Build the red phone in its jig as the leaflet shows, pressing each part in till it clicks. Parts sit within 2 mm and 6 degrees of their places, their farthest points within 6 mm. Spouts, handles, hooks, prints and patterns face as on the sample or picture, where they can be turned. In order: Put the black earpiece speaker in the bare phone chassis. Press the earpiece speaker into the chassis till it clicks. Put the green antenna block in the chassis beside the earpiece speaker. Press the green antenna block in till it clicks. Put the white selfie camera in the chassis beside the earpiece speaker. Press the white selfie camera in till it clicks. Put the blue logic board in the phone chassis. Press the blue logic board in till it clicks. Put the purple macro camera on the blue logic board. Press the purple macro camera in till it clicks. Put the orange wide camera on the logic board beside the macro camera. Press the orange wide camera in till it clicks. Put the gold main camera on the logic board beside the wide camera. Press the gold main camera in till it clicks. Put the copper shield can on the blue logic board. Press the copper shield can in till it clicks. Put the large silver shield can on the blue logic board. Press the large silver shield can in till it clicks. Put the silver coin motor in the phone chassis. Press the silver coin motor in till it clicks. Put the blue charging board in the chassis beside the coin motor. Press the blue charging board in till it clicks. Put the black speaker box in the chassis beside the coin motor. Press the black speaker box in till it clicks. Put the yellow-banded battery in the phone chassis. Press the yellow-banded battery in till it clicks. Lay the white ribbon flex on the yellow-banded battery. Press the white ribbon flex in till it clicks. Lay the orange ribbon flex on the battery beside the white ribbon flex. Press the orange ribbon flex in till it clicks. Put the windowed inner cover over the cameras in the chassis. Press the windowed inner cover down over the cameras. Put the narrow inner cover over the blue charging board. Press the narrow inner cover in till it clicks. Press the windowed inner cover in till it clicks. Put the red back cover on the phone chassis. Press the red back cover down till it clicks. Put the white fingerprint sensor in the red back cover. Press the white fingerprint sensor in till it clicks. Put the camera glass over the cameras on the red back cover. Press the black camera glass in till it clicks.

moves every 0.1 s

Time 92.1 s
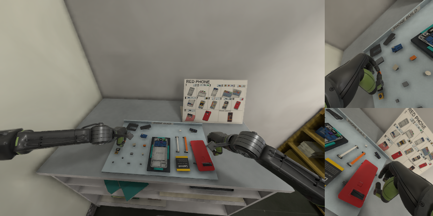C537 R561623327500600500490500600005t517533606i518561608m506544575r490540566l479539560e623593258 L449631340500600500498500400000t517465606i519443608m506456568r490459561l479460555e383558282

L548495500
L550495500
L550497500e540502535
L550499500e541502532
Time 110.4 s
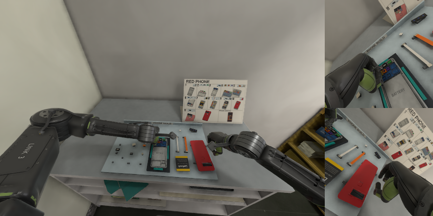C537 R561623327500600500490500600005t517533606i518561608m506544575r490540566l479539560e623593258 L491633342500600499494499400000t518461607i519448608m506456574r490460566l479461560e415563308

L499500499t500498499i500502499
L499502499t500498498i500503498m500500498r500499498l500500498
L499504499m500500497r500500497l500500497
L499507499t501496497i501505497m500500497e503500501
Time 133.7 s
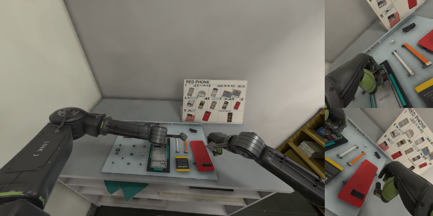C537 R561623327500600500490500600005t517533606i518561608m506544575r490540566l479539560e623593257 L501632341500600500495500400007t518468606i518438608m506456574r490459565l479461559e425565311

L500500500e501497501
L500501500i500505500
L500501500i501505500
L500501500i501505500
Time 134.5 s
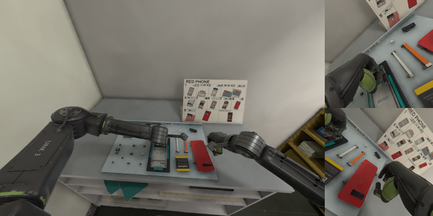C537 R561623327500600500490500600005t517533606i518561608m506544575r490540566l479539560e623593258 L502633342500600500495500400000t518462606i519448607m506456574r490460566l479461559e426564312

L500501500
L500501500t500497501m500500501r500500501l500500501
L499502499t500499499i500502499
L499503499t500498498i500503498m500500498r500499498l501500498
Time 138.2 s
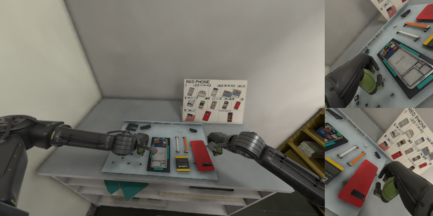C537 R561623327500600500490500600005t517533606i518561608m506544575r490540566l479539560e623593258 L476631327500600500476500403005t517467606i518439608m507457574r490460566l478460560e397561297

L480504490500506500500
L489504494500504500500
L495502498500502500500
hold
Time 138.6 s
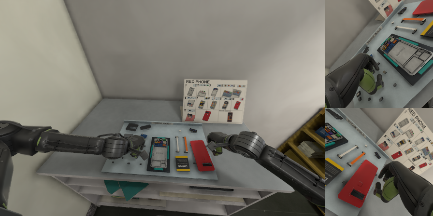C537 R561623327500600500490500600005t517533606i518561608m506544575r490540566l479539560e623593258 L472632326500600500470500405005t517467606i518439608m507457574r490460566l478460560e391561291

hold
hold
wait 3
L503502499
L505505499
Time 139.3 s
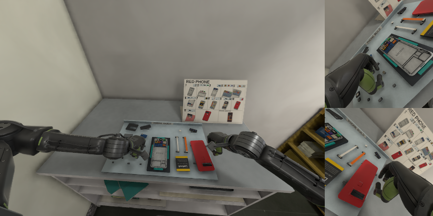C537 R561623327500600500490500600005t517533606i518561608m506544575r490540566l479539560e623593258 L473633325500600500470500405005t517467606i518439608m507457574r490460566l478460560e392561291

L506506499
L505506499
L503506499
L501506499
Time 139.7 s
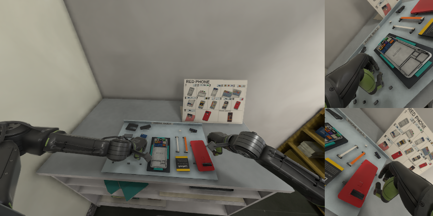C537 R561623327500600500490500600005t517533606i518561608m506544575r490540566l479539560e623593258 L474636325500600500470500404005t517467606i518439608m507457574r490460566l478460560e394563293

L500504499
L499502499
hold
hold
Lt500495500i500505500
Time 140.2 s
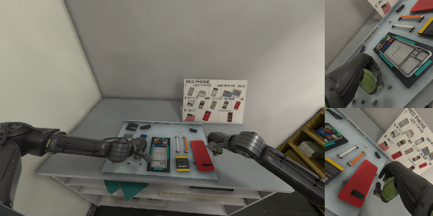C537 R561623327500600500490500600005t517533606i518561608m506544575r490540566l479539560e623593258 L474637325500600500470500405005t517467606i518439608m507457574r490460566l478460560e394564293

hold
hold
Li500505500
Lt500502499i500501499
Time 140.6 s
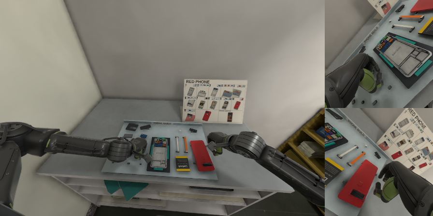C537 R561623327500600500490500600005t517533606i518561608m506544575r490540566l479539560e623593258 L474637325500600500470500405000t517463607i518443608m507457574r490460566l478460560e394564293

Lt501501499i501502499m500500497r500500498l501500498
Lt501499498i501503498r500500497
Lm500500497l501500497
Lm500500497r500500497
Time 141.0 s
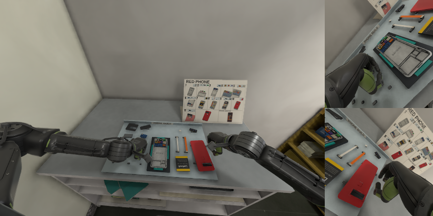C537 R561623327500600500490500600005t517533606i518561608m506544575r490540566l479539560e623593258 L474637325500600500470500404000t518465606i519445607m507456571r490460563l479460557e394564293

Ll500500498
Lm500500498r500499498
hold
L500498499
L500496499
L500493500
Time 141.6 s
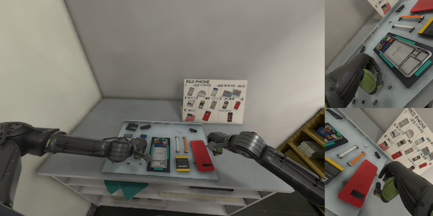C537 R561623327500600500490500600005t517533606i518561608m506544575r490540566l479539560e623593258 L474637325500600500470500405000t518465606i519445607m507456569r490459561l479460556e394564293

L501492499
L504491497
L509490495500501500500
L517491492e515495513
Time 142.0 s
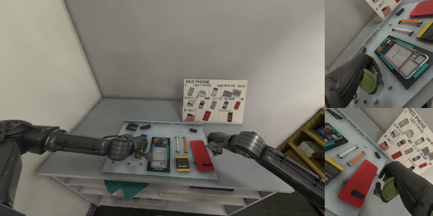C537 R561623327500600500490500600005t517533606i518561608m506544575r490540566l479539560e623593258 L476633325500600500470500405000t518465606i519445607m507456569r490459561l479460556e395563294

L525493489
L532495486
L537497483
L536498483
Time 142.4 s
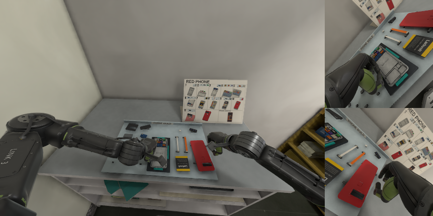C537 R561623327500600500490500600005t517533606i518561608m506544575r490540566l479539560e623593258 L490631319500600500470500405000t518465606i519445607m507456569r490459561l479460556e407564303

L531500485e537506517
L524501489
L517501492
L509501495
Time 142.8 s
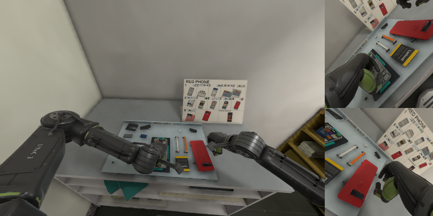C537 R561623327500600500490500600005t517533606i518561608m506544575r490540566l479539560e623593258 L501632315500600500470500405000t518465606i519445607m507456569r490459561l479460556e419567309

L503501497
hold
hold
hold
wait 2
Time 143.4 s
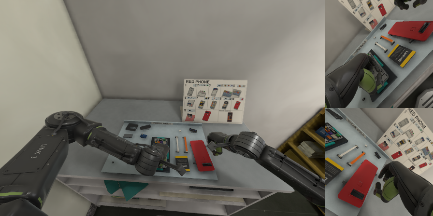C537 R561623327500600500490500600005t517533606i518561608m506544575r490540566l479539560e623593258 L502632314500600500470500405000t518465606i519445607m507456569r490459561l479460556e421567310

L499501500
L498503501500499500500
L498504500
L499504500
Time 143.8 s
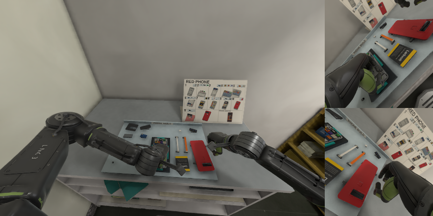C537 R561623327500600500490500600005t517533606i518561608m506544575r490540566l479539560e623593258 L501634315500600500471499404000t518465606i519445607m507456569r490459561l479460556e421568310

hold
L499501499
hold
L499500499t500498500i500501500
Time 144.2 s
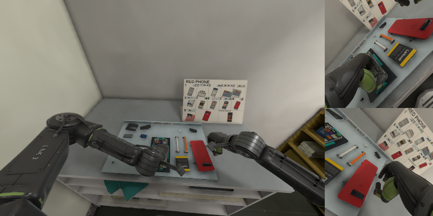C537 R561623327500600500490500600005t517533606i518561608m506544575r490540566l479539560e623593258 L502635315500600500470500404000t518465606i519445607m507456569r490459561l479460556e421569309

Lt500499500
L499499498t500501500i500499500
L499499498t500504500i500497500
hold
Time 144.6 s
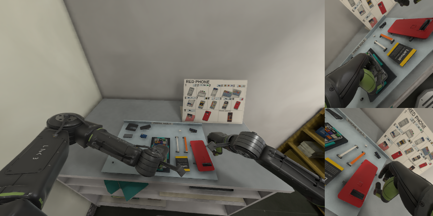C537 R561623327500600500490500600005t517533606i518561608m506544575r490540566l479539560e623593258 L501635315500600500470500404003t518467606i519443608m507456569r490459561l479460556e421569309

L499498499t500501500i499496500m500500501r500500501l500500501
L499496499m500500503r500500502l500500502
L496493499t500499500m500500504r500501503
L494491499m500500504r500500502l500500502
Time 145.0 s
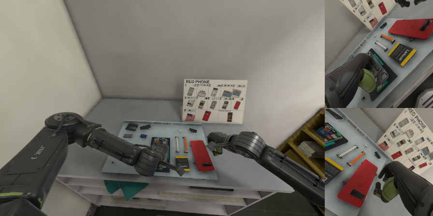C537 R561623327500600500490500600005t517533606i518561608m506544575r490540566l479539560e623593258 L501633314500600500471500404004t518467606i518440608m507457572r490460564l478460557e420568309

R499499499 Lr500500502l500500502
Lr500500502
L499499499
hold
Lt500495500i501505500
L500500499
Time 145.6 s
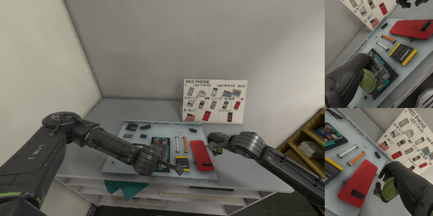C537 R561623327500600500490500600005t517533606i518561608m506544575r490540566l479539560e623593258 L500632314500600500470500404003t518466606i518440608m507457574r490460566l478460559e419568309

L501501500
L502502500i500505500
L502502500i500505500
L501502500t500499500
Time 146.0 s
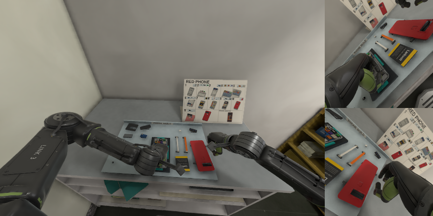C537 R561623327500600500490500600005t517533606i518561608m506544575r490540566l479539560e623593258 L501633315500600500470500404000t518462606i519447608m507457574r490460566l478460559e420568309

L501502500t500497500
Lt500496500
L500501499t500496500
L499502499t500499499i500502499
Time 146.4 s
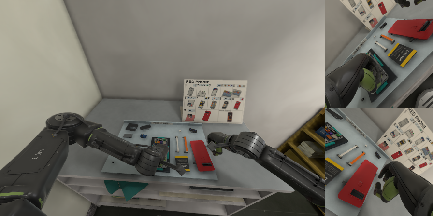C537 R561623327500600500490500600005t517533606i518561608m506544575r490540566l479539560e623593258 L502634315500600500470500404000t518460607i519448608m507457574r490460566l478460559e421569309

L499504499t500499498i501504498m500500498r500500498l501500499e499499501
L499506499t500496497i501506497m500500497r500500497l501500498
L499508499t501490495i502510494m500500497
L498511498t502485491i503514491m500500497r500500497l500500498
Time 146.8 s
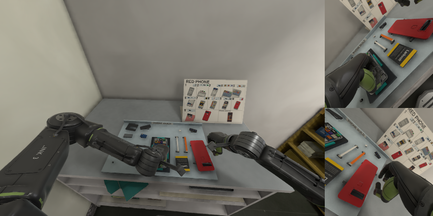C537 R561623327500600500490500600005t517533606i518561608m506544575r490540566l479539560e623593258 L502635315500600500470500404000t517460605i519449606m507457571r490460563l479460557e421569310

L498514498m500500497r500500497l500500498
L498516498t503485492m500500497l500500498
L498517498m500500497r500500497l501499498
Lt503485493m500500497l501499498
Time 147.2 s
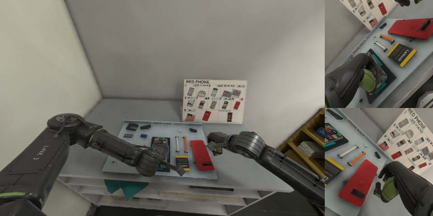C537 R561623328500600500490500600005t517533606i518561608m506544575r490540566l479539560e623593259 L502635316501600501470501405000t517460604i520450605m507456568r491460560l479460555e421570310

Lm500500497r500499497l500499498
Lm500500497l500500498
Ll500500498
L498515498m500499498r499499498l500499498
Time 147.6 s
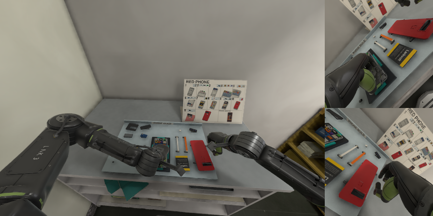C537 R561623328500600500490500600005t517533606i518561608m506544575r490540566l479539560e623593259 L502635316501600501470501405000t517460604i520450605m507456564r491459557l479459552e421570310

L498507498
L498499498t503485494i503513494
L498497498t502490496i501508496m499500502r500500502l500501501
L498495498500500500500t501500499i500497499m499501504r500501506l501502505
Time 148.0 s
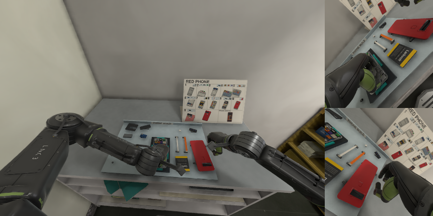C537 R561623327500600500490500600005t517533606i518561608m506544575r490540566l479539560e623593258 L501634315500600499470499404000t517459606i520450607m506456564r490459557l478459552e420569309

L498492498t501507500i499490500m499501509r500501505
L498490499t500508501i498490501m500499507r500501508l500501506e500491501
L498491501500495500500m500500506r500500505l500501504
L496493504500490500500i499497501
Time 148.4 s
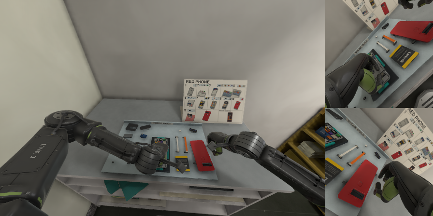C537 R561623327500600500490500600005t517533606i518561608m506544575r490540566l479539560e623593258 L501631315500600499475499403004t517467606i519440608m506456572r490460565l478461559e421567310

L493495507500486500500m500500502
L490496511500484500500m500500501l500500501
L487496514500482500500m500500501
L485496516500482500500
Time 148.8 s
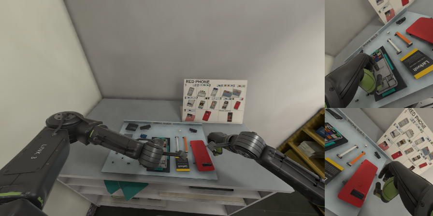C537 R561623327500600500490500600005t517533606i518561608m506544575r490540566l479539560e623593258 L496630321500600499500499400005t517467607i518439608m506456574r490460566l478461560e421568310

L485497517500482500500
L485498518501482500500e499499500
L485498518501483500500e499498500
L485498518500483500500e499498500
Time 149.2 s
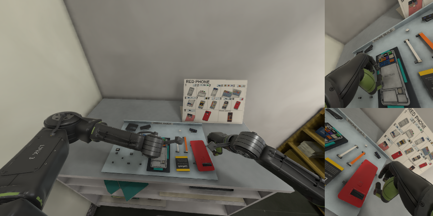C537 R561623327500600500490500600005t517533606i518561608m506544575r490540566l479539560e623593258 L490629329500600500526500403005t517467607i518439608m506456574r490460566l478461560e421568310

L484498517500482500500e500500500
L484498517500482500500e501501500
L485498518500483500500e500504499
L485499518500483500500e502502500
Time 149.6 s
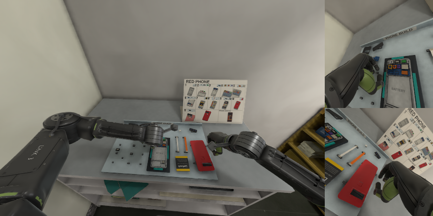C537 R561623327500600500490500600005t517533606i518561608m506544575r490540566l479539560e623593258 L483629337500600499551499414005t517467607i518439608m506456574r490460566l478461560e420569309

L485500517500482500500
L485500517500482500500
L485499517500483500500e505495502
L486500517500483500500e505491503
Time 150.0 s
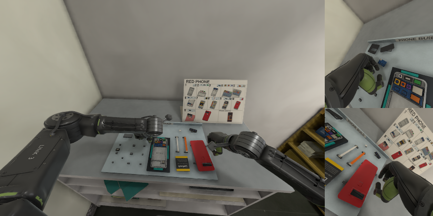C537 R561623327500600500490500600005t517533606i518561608m506544575r490540566l479539560e623593258 L477629344501600499572499430005t517467607i518439608m506456574r490460566l478461560e421568310

L486500518501483500500e507494503
L486501517500482500500e507494503
L487501516500482500500e507492503
L488502514501483500500e509497503
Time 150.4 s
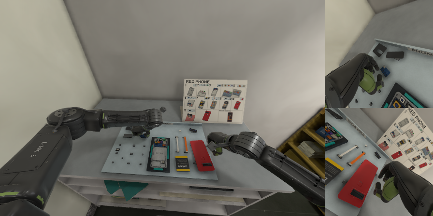C537 R561623327500600500490500600005t517533606i518561608m506544575r490540566l479539560e623593258 L471630352500600499588499452005t517467607i518439608m506456574r490460566l478461560e424565311

L491502510501485500500e510501503
L494502507500486500500e508499502
L496501503500490500500e509496503
L498500501500494500500e506495502
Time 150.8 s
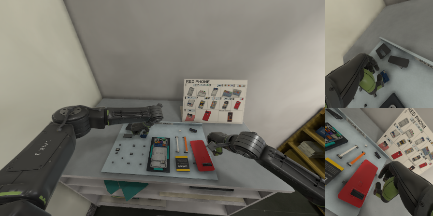C537 R561623327500600500490500600005t517533606i518561608m506544575r490540566l479539560e623593257 L469631355500600500595500468005t517467607i518439608m506456574r490460566l478461560e427564312

L499500499500497500500
hold
hold
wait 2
L498503501500499500500
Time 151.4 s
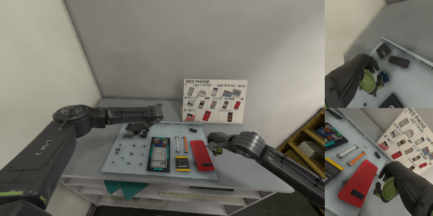C537 R561623327500600500490500600005t517533606i518561608m506544575r490540566l479539560e623593258 L469631355500600500595500470005t517467607i518439608m506456574r490460566l478461560e428563312

L498506504500498501500
L498508505501498501500
L498508504501498500500
L498507502
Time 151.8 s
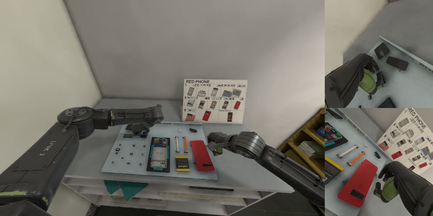C537 R561623327500600500490500600005t517533606i518561608m506544575r490540566l479539560e623593257 L468635357500600500596500473005t517467607i518439608m506456574r490460566l478461560e430566312

L499505500500499500500
L499504499
L499503499
hold
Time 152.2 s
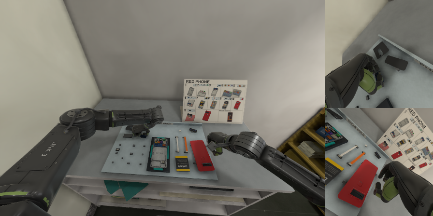C537 R561623327500600500490500600005t517533606i518561608m506544575r490540566l479539560e623593258 L468637357499600500597501474005t517467607i518439608m506456574r490460566l478461560e430567312

hold
Lt500495500i500505500
hold
Li500505500
Li501505500
